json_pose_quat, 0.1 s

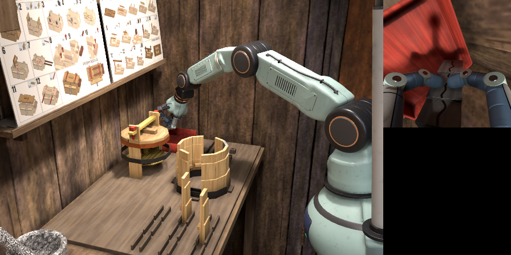R 670 -421 96, 47 -27 -84, 38 -80 47, 13, tips 0 -15 131, 11 3 130, -15 8 132. Base. Camera 52 1042 675, 31 -88 -35, -94 -33 0
{"arm": {"position": [0.670, -0.421, 0.096], "rotation": [0.198, 0.927, 0.250, 0.198], "gripper": 0.013, "thumb": [0.000, -0.015, 0.131], "index": [0.011, 0.003, 0.130], "middle": [-0.015, 0.008, 0.132]}, "base": [0.000, 0.000, 0.000]}

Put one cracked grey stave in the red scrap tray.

{"arm": {"position": [0.657, -0.412, 0.078], "rotation": [0.179, 0.934, 0.252, 0.178], "gripper": 0.000, "thumb": [0.000, -0.013, 0.130], "index": [0.005, 0.004, 0.128], "middle": [-0.007, 0.003, 0.127]}}
